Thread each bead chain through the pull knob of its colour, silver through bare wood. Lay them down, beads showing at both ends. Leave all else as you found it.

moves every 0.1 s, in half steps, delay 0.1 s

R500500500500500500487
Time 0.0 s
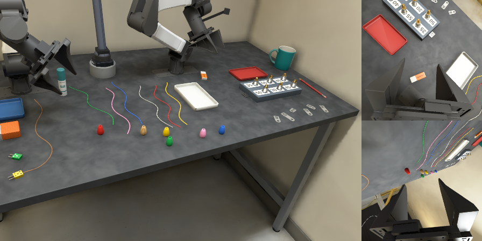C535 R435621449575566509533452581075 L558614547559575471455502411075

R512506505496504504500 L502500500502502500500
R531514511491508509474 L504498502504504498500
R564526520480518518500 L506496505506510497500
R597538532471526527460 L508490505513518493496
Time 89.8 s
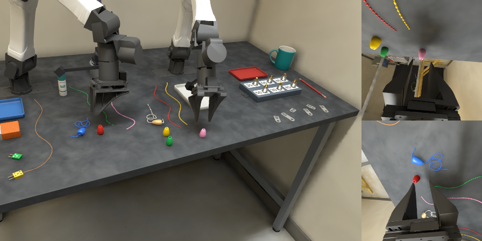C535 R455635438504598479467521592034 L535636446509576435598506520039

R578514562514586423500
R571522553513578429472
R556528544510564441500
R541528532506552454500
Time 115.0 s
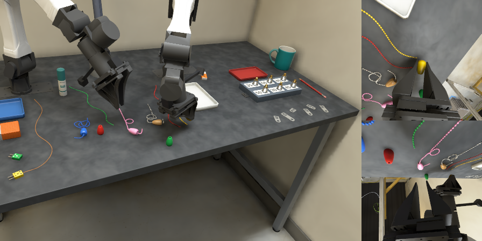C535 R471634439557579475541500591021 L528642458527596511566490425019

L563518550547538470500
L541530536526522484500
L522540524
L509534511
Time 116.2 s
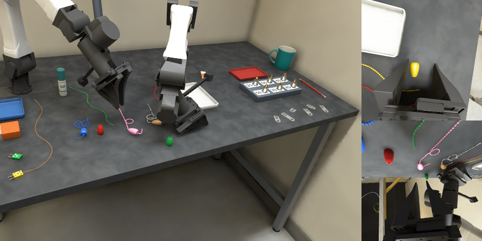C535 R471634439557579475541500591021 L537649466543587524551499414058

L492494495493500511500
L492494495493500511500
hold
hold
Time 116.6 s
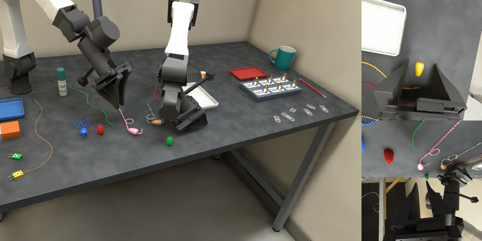C535 R471634439557579475541500591021 L536648465538590522551499414058

hold
hold
hold
hold
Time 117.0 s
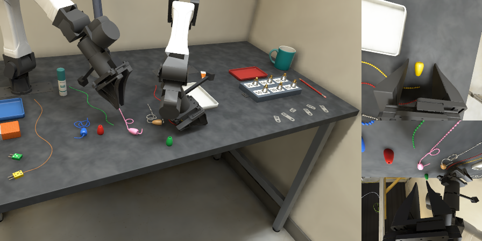C535 R471634439557579475541500591021 L536648465538590522551499414058

hold
hold
hold
hold
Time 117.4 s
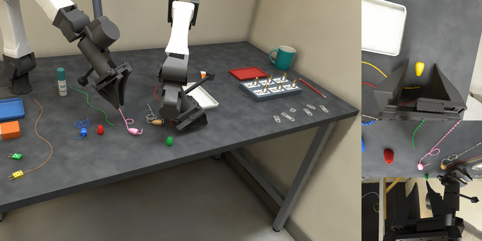C535 R471634439557579475541500591021 L536648465538590522551499414058

hold
hold
hold
hold
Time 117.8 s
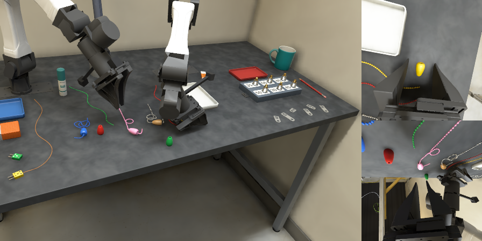C535 R471634439557579475541500591021 L536648465538590522551499414058

hold
hold
L496500498500500502483
L494500497500500502476
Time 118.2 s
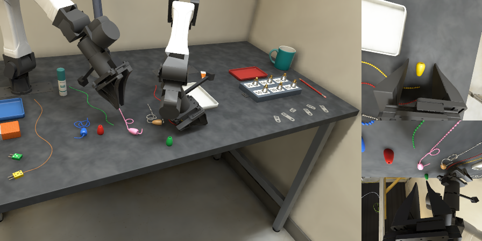C535 R471634439557579475540500591021 L536648465538590522551499414045

L494500497
L494500499
L494500501502498502483
L496502502
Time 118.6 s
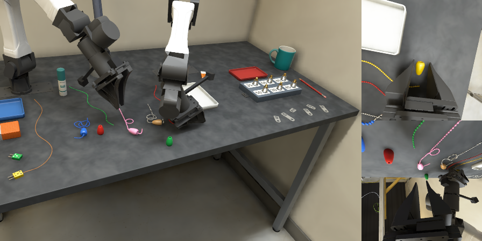C535 R471634439557579475540500591021 L535648465538590522551499414019

hold
L498502502500500500500
hold
hold
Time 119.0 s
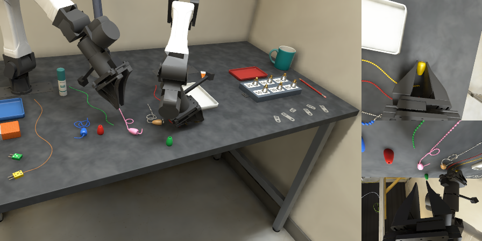C535 R471634439557579475540500591021 L535648465538590522551499414019

hold
L498498500
R504498498 L496490500
L494478499
R506498501500500500500 L496468500498498502500
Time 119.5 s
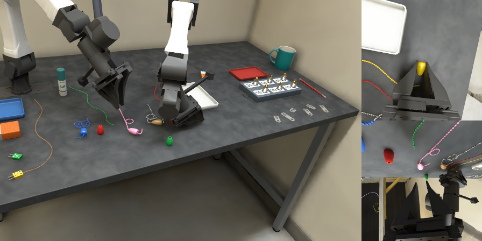C535 R471633439557579475541500591021 L535647465538590522551499414019

R522496502502506504500 L500458500494492503500
R542494506505516509500 L508452503483482504500
R573494517509532515500 L522452506463460510500
R598498530508544519500 L537456510440438516500
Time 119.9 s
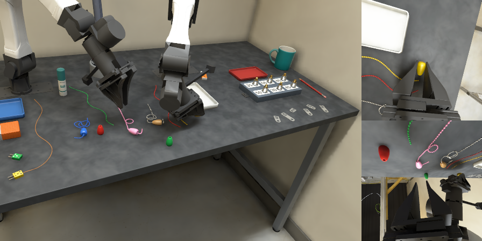C535 R479632440550582472549500587021 L537638465533593516561492421019

R618504548502554518500 L549466511426424521500
R622514564496558516500 L553474511419420522500
R613522581489558511500 L557478512419418522500
R594528591483552504500 L557478514421420522500
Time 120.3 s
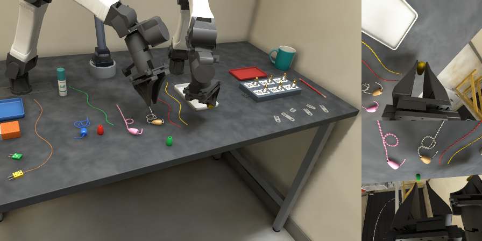C535 R499632448533585459573505568021 L546633467521597486589475463019

R574534590482544500500 L557480516424422521500
R559534576480534494500 L557480516426426521500
R539528552484524494500 L551482517432434517500
R525518531490514495500 L543484516442444516500
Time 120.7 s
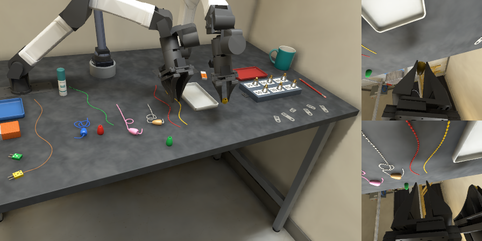C535 R513638463520579442588511546021 L557629469524584452596484521019

R513508515494506495500 L533486515454456514500
L523488510465466509500
L514492505475478506500
L508494501483488504500
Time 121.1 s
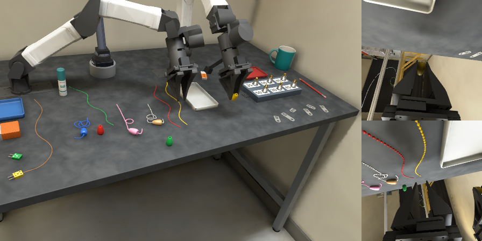C535 R515639466520577439590510543021 L562627472534571438587501549019

L504496500492494501500
R500502498500502500500
hold
hold
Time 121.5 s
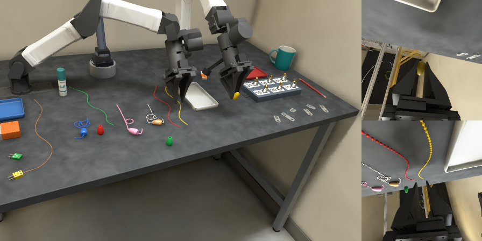C535 R515639466519577439590511542021 L563627473535569436586504552019

R506512501
R510524501500502502500
R510532501
R510534503
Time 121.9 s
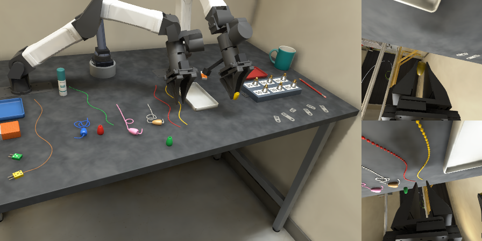C535 R516643467518577439590512542021 L563627473535569436586504552019

R508530501
R504526498498500500500
R498522500
R500514496
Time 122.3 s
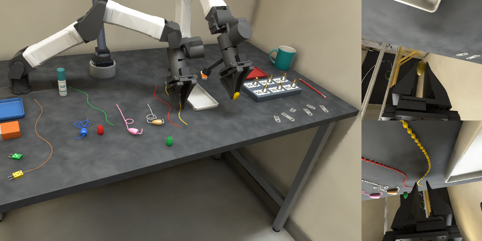C535 R517647467518577439590512542021 L563627473535569436586504552019

R502508496500500500485
hold
hold
hold
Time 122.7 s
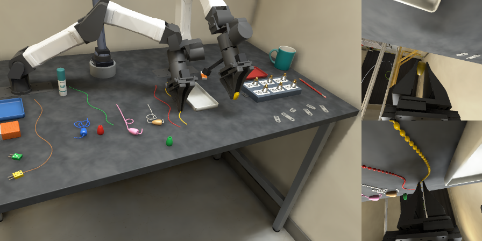C535 R517648467519577439590511542003 L563627473535569436586504552019

hold
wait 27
R498500498 L498498498
R498498498500496502500 L492496499498500500500
R500494498500484500500 L485496507496504500500
